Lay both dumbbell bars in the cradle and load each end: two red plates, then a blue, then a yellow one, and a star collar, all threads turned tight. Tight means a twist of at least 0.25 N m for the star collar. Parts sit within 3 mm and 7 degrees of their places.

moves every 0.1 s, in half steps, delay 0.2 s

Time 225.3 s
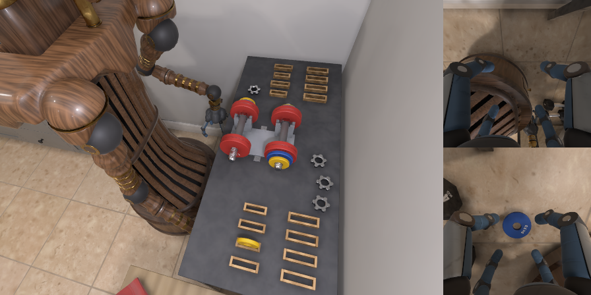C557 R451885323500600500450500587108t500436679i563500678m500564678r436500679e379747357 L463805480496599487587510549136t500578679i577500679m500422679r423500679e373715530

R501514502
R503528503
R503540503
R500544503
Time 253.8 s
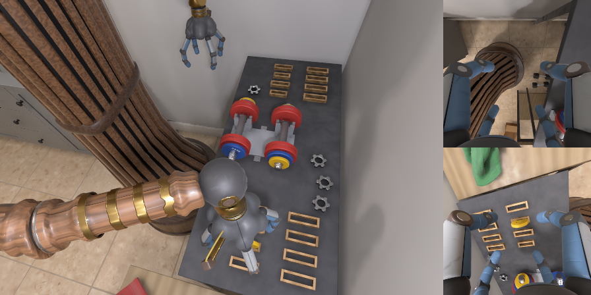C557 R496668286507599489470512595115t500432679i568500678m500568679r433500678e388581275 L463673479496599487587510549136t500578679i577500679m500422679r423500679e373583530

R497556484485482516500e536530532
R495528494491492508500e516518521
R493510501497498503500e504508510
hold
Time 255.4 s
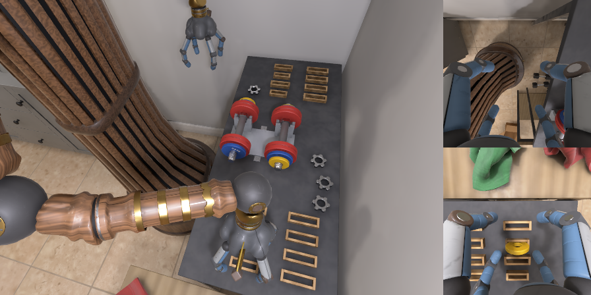C557 R497684280493597475450518585115t500432679i568500678m500568679r433500678e402589283 L464673479496599487587510549136t500578679i577500679m500422679r423500679e373583530

Re490536552
Re492536552
Re495534552
Re497532554
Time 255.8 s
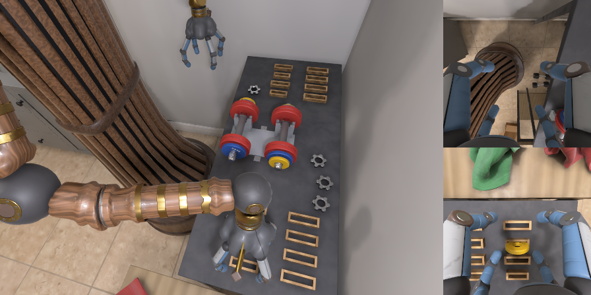C557 R497684280493597476450518585115t500432679i568500678m500568679r433500678e399597293 L463673479496599487587510549136t500578679i577500679m500422679r423500679e373583530

Re498528555
Re501528555
Re503526555
Re506524556
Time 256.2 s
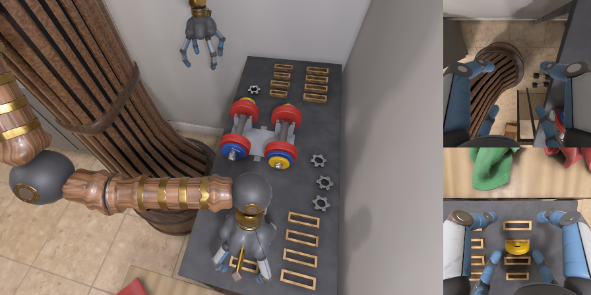C557 R497684280493597476450518585115t500432679i568500678m500568679r433500678e398603305 L464673479496599487587510549136t500578679i577500679m500422679r423500679e373583530

Re507520550
R497500500
hold
hold
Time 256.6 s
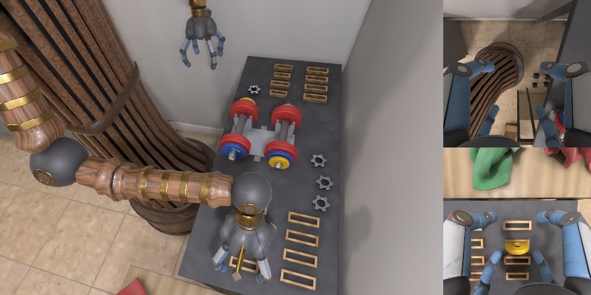C557 R497684280493597476450518585115t500432679i568500678m500568679r433500678e400609316 L464673480496599487587510549136t500578679i577500679m500422679r423500679e373583530

hold
R498506501
R498516501
R498526501e505502509
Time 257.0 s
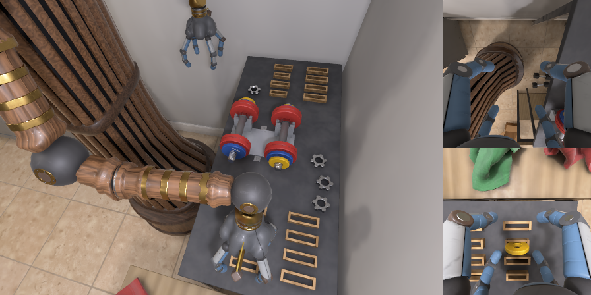C557 R497685280493597475450518585115t500432679i568500678m500568679r433500678e399609317 L464673479496599487587510549136t500578679i577500679m500422679r423500679e373583530

R498532501
R498526501
R497518500
R497508500
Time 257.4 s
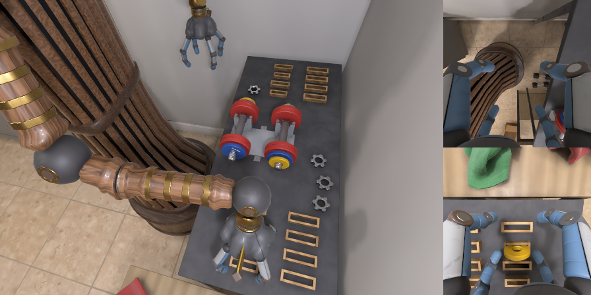C557 R497691280493597475450518585115t500432679i568500678m500568679r433500678e401609318 L464673480496599487587510549136t500578679i577500679m500422679r423500679e373583530

hold
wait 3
R500498500
R499496498
hold
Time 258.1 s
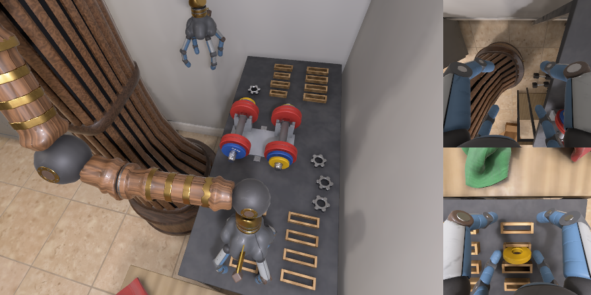C557 R497692280493597475450518585115t500432679i568500678m500568679r433500678e401609318 L464673480496599487587510549136t500578679i577500679m500422679r423500679e373583530

hold
R498500501
Rt500503500i497500500m500497500r503500500
R498502501t500508500i492500500m500492500r508500500
R498504501t500512500i488500500m500488500r512500500
Rt500512500i488500500m500488500r512500500
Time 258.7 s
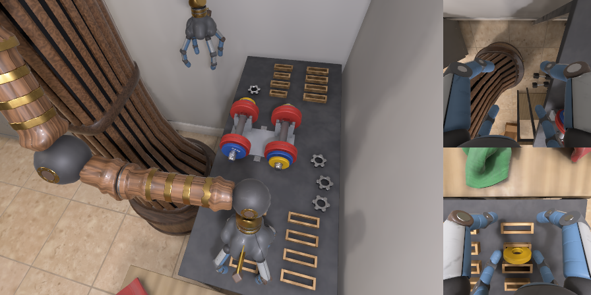C557 R497692280493597475450518585115t500433679i567500678m500567679r433500678e401609318 L464673480496599487587510549136t500578679i577500679m500422679r423500679e373583530

Rt500501500i498500500m500498500r502500500
R498498501t500502499i495500499m499493499r506501499
Rt500506497i489500496m499486496r514501496
R500500503t500512497i483500496m499480495r519501495
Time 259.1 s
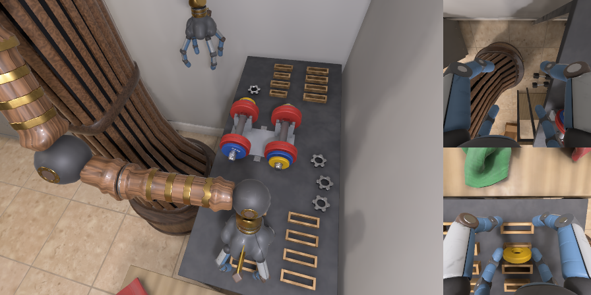C557 R497693280493597475450518585094t500445679i556500679m501558679r442499679e401609318 L464673480496599487587510549136t500578679i577500679m500422679r423500679e373583530

hold
R498498504t500509498i488500498m497479495r520504495
Rt500504499i495500499m496483496r516505496
Rt500492503i512500504m495500501r500505502
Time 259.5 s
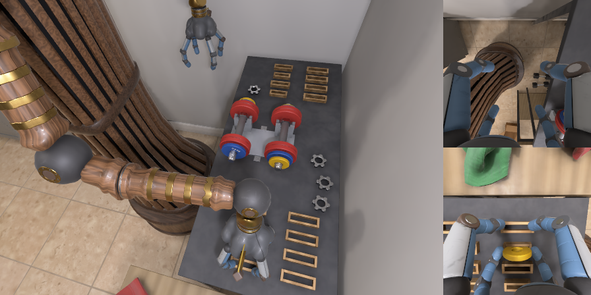C557 R497693281493597475450518585079t500454676i541500675m505553678r447495677e401609318 L464673480496599487587510549136t500578679i577500679m500422679r423500679e373583530

R499496498m494501502
Rt500492503r500506502
Rm493497500r503507500
R498500501m493496500r504507500
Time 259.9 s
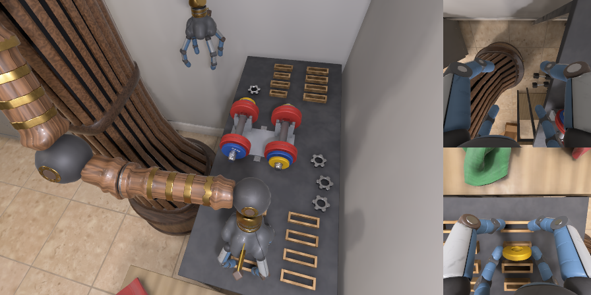C557 R497693281493597475450518585085t500450678i547500677m504555679r445496679e401609318 L464673480496599487587510549136t500578679i577500679m500422679r423500679e373583530

Rm493495499r505508499
R498494501m493494499r506507499
R497488500m493492498r507507498
R497474500m493491498r508507498
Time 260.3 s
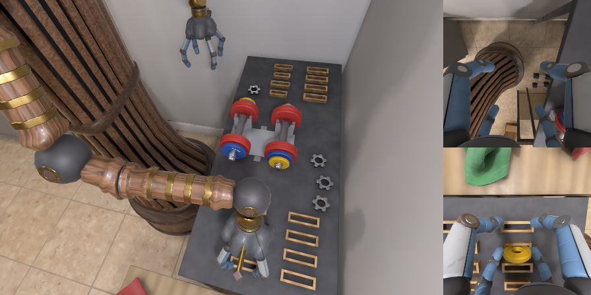C557 R497693281493597475450518585089t500448679i551500678m502557680r444498680e401609318 L464673480496599487587510549136t500578679i577500679m500422679r423500679e373583530

R497460503m493490497r509507497e495502504
R496452511m493489497r511507497
R493452525m493488497r512507497
R487462554m492487497r513507497
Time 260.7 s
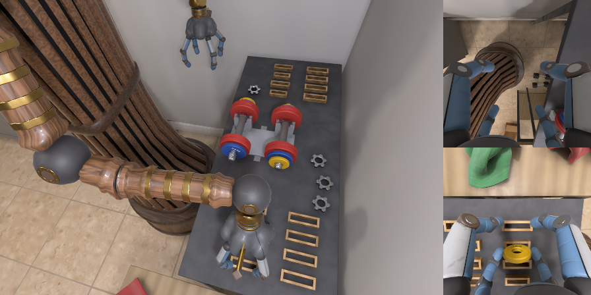C557 R497688281493597475450518585090t500448679i551500678m501557680r443499680e400609318 L464673479496599487587510549136t500578679i577500679m500422679r423500679e373583530

R480476584r513508497
R476486606m492486496r514508496
R471492619m492485496r515508496
R471494621m492484496r516508496
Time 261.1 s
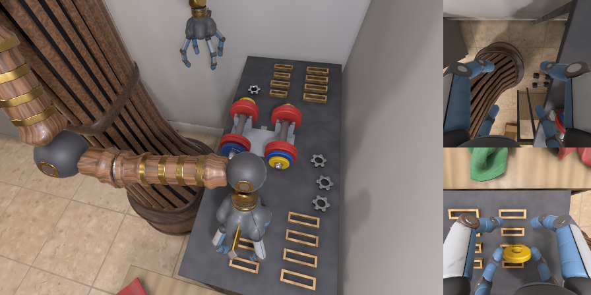C557 R495680292494597475450519585089t500448679i551500678m501557680r443499680e396611324 L464673479496599487587510549136t500578679i577500679m500422679r423500679e373583530

R470496620m491484496r517509496
R471498621m491483495
R473500617m491482495r518509495
R479504601r518510495
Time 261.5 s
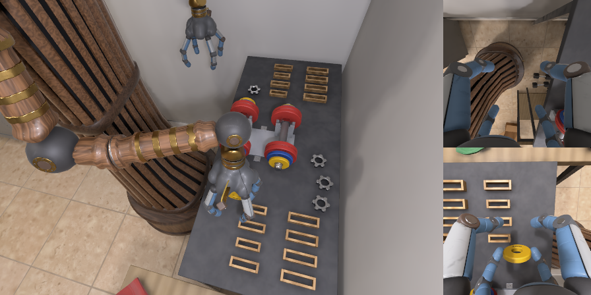C557 R489679318494596474450520584089t500448679i551500678m501556680r444499679e390612326 L463673480496599487587510549136t500578679i577500679m500422679r423500679e373583530

R488510580m490481495r519510495e511504512
R495512552r520510495
R500510527m489480494
Rr521511494
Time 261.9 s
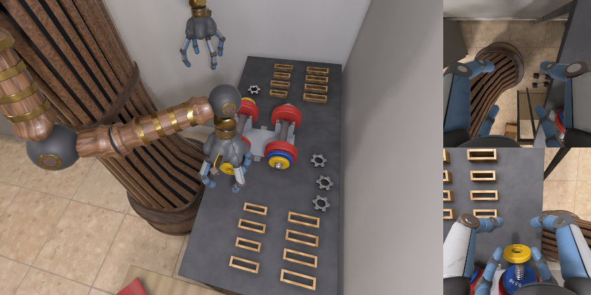C557 R485680339494596474450519584088t500448679i551500678m502556679r444498679e390612328 L464673480496599487587510549136t500578679i577500679m500422679r423500679e373583530

Rm488479494
R499498498r521512494
Rm487478493r521513493
Rr522513493
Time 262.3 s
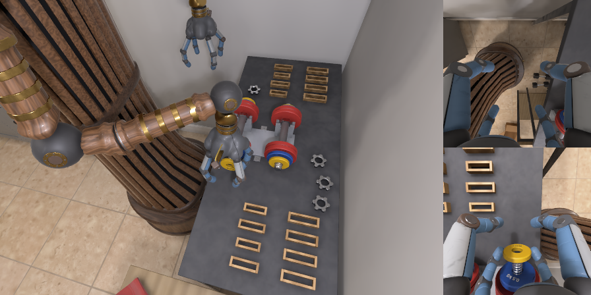C557 R485682343493597475450519585088t500448679i551500678m502555679r445498679e391613330 L464673480496599487587510549136t500578679i577500679m500422679r423500679e373583530

Rm487477493r522514493
R498498501m486477493
Rm486476493r523514493
R498500507r523515492
R498500510m485475492r524515492
R501498513r524516492
